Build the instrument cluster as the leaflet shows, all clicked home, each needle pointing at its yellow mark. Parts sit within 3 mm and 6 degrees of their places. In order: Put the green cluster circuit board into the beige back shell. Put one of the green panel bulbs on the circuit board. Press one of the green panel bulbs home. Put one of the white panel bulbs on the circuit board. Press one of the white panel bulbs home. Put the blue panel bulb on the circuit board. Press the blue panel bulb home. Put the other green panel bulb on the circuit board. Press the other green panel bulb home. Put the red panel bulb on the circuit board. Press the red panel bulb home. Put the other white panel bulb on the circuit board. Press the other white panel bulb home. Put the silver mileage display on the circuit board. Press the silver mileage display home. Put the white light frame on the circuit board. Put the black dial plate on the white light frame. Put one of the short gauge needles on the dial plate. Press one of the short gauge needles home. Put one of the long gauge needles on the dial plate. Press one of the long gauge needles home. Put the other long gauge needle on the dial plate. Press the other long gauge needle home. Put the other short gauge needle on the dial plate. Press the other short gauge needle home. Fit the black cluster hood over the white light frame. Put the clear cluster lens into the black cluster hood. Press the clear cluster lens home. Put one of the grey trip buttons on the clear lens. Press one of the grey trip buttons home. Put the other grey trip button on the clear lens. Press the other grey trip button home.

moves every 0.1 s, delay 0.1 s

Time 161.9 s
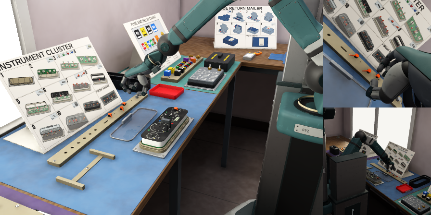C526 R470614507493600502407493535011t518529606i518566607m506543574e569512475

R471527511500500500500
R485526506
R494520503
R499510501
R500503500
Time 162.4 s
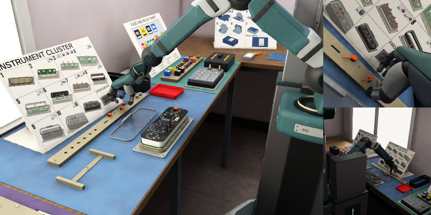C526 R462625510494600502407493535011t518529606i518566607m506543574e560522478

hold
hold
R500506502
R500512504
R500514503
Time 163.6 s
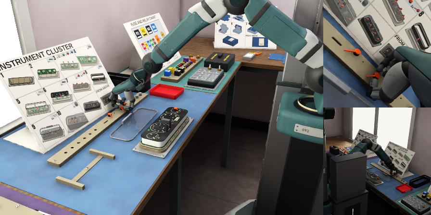C526 R462630511494600503407493535011t518529606i518565607m506543574e558525479

hold
Rt500502500i500495500
Rt500502500
Rt500498500i500495500
Rt500499499i500499499m500500499
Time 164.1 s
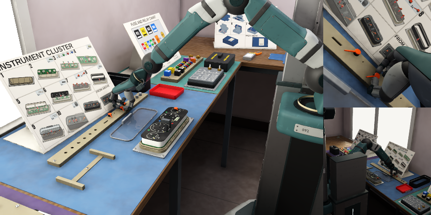C526 R462630511494600503407493535004t518533607i518559608m506543574e558525479

Rt500502498i500498498m500500498
Rt501506497i501497497m500500497
Rm500500497
R500495500t500505498i501495498m500500497
R500487500m500500497
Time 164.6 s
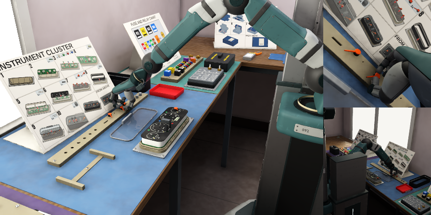C526 R462630511494600503407493535003t518534605i519558607m506543571e558524479

R504476499m500500497
R512466496m500500497
R523465492
R535474488m500500497
R543485486
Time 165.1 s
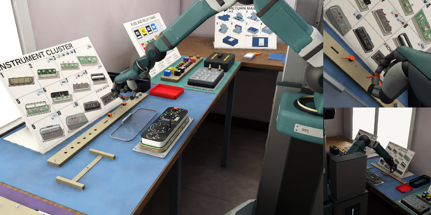C526 R469616509493600503407493535002t518534606i519558607m506543567e569512475

R548493484m500500497
R549498483499501499500
R549500483
R549500484m500501499
R549501484
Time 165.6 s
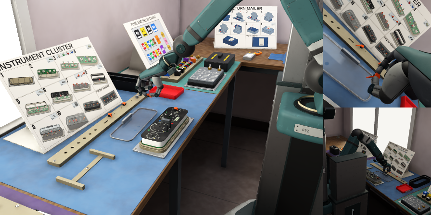C526 R494613501493600503407493536002t518534606i519558607m506544564e586500469

R545502485500500499500
R539505486
R530508490
R518511494
R508509497
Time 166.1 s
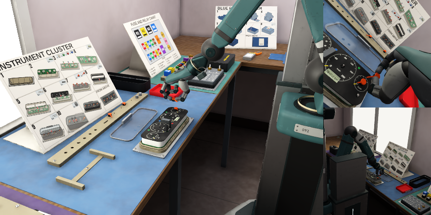C526 R514616494493600503407493537003t518534606i519558607m506544563e595496465

hold
R501501500
hold
hold
B504500500
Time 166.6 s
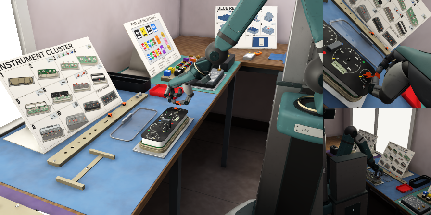C526 R515617494494600503407493537003t518534606i519558607m506544563e595496466

B517500500
B532500500
B540500500
B537500500
B526500500
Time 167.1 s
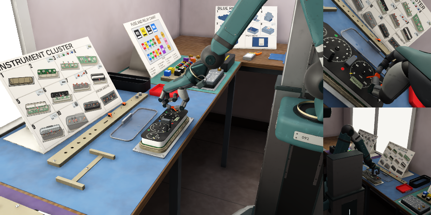C526 R509617480494600503407494536003t518534606i519558607m506544563e588496452

hold
hold
hold
hold
hold
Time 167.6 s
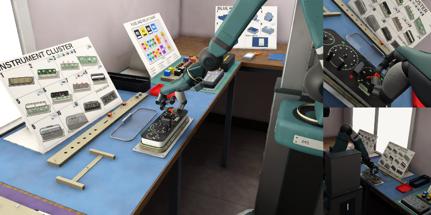C526 R508617478494600503407493537003t518534606i519558607m506544563e587496450

hold
R500502501499501500500
R500504501499502501500
R500505501499502501500
R500504501499502501500
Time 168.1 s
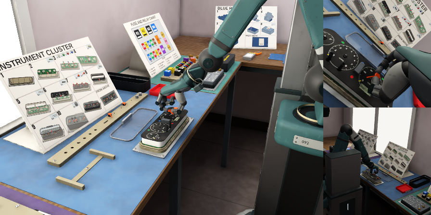C526 R508619478493600502408493539003t518534606i519558607m506544563e586496450

hold
R500501500
hold
hold
R500503500
R500505500
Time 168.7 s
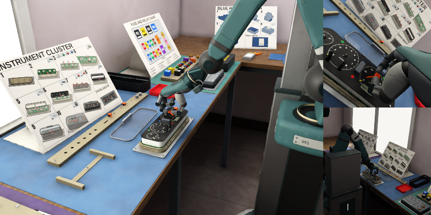C526 R508620478493600501408493540003t518534606i519558607m506544563e585497451

R500506500
R500505500
R500503500
hold
hold
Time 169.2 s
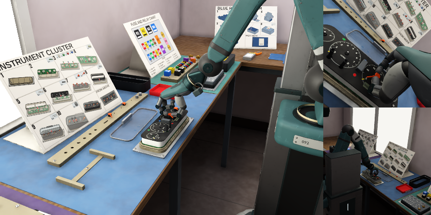C526 R507622478493600501408493540003t518534606i519558607m506544563e583498451

Rt500503499i500495498
Rt500501500i500498500
Rt500499500i500501500
Rt500496500i500503500
Rt500495500i500505500
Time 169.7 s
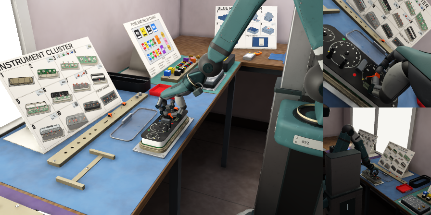C526 R507622478493600501408493540004t518533606i518559608m506544563e583497451

Ri500504500
Ri500504500m500499503
Rm500500506
R500499500m500500506
R500493500i499500500m500500506
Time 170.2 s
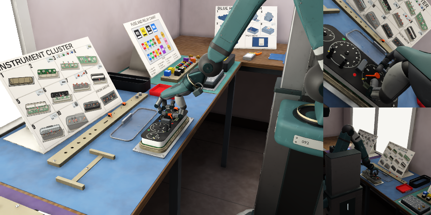C526 R507622478493600501408493540011t518529606i518565608m506544567e583497451

R499487500i499500500m500500505
R494487503502499502500m500500504
R489491505503498504500
R489498505503499504500m500500502
R493504503502499503500
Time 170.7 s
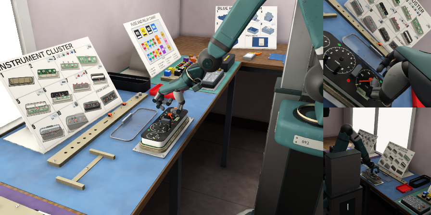C526 R504617479489599504408489538011t518529606i517565608m506544573e585497451

hold
hold
hold
R504493495499500499500
R509489490499499497500
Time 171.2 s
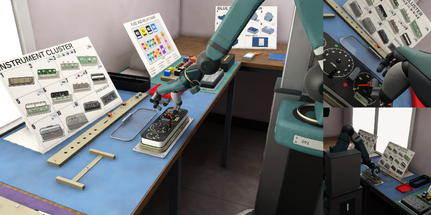C526 R503618480488599505408487537011t518529606i517565608m506544574e585497451

R516496484498497495500
R518509481498497494500
R512516486498498496500
R505516494499499498500
R502510498
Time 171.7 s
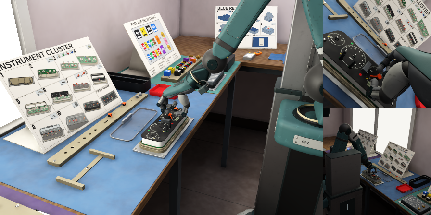C526 R510620473495600502406494534011t518529606i517565608m506544574e587496449

R502504499
R503500499
hold
R501500500
hold
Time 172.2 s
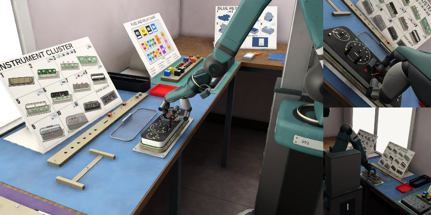C526 R511622472495600502406495534011t518529606i517565608m506544574e586496449

R500498500
R498496500
R498494500
R499493500
R500494500
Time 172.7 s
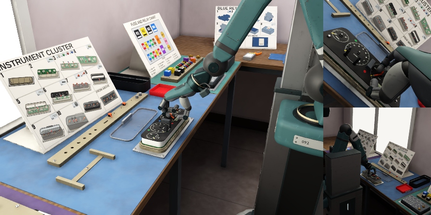C526 R511620472495600502406495534011t518529606i517565608m506544574e588495448

hold
hold
hold
R497493503500501501500
R493487507501501502500
